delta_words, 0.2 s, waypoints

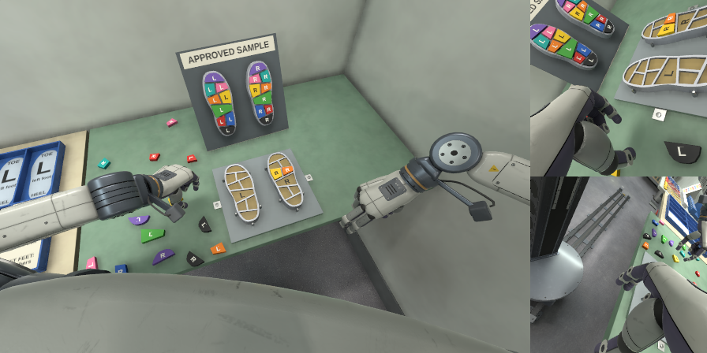R 239 519 209, -1 100 0, -94 -1 -33, 86, tips 15 -4 124, 24 98 126, 6 98 126, -10 40 66, -22 39 60. L -200 552 293, 2 100 5, -41 6 -91, 24, tips 15 -20 124, 15 -74 126, 6 -43 74, -10 -40 66, -21 -39 60. Base. Head 10 57. Camera 625, 0 84 54, 100 0 0

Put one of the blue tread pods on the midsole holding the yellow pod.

R right 0 open 1t500500500i500500500m500501500r500500500l500500500 L left 25 near 11 cw 3 close 1t501500500i500500500m500499500r500499499l500500499 B500500500
